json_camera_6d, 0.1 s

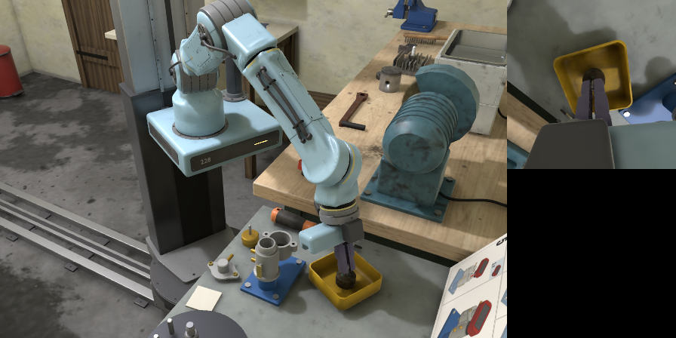R 170 172 819, 19 95 25, -88 28 -38, 4. Base. Camera 652, -2 -83 -56
{"arm": {"position": [0.170, 0.172, 0.819], "rotation": [0.430, 0.150, -0.891, -0.882, 0.281, -0.378], "gripper": 0.004}, "base": [0.000, 0.000, 0.000]}

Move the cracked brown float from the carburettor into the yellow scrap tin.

{"arm": {"position": [0.169, 0.173, 0.820], "rotation": [0.429, 0.150, -0.891, -0.882, 0.280, -0.378], "gripper": 0.014}, "base": [0.000, 0.000, 0.000]}
